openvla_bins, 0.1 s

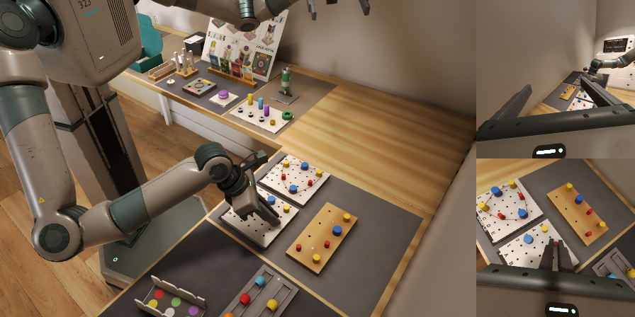R 93 156 837, 56 57 60, 11 66 -74, 11. L 278 -402 882, -3 80 -59, -99 4 11, 128. Camera 719, -7 -74 -67

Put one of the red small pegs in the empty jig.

128 128 128 128 128 128 0 128 128 128 128 128 128 255
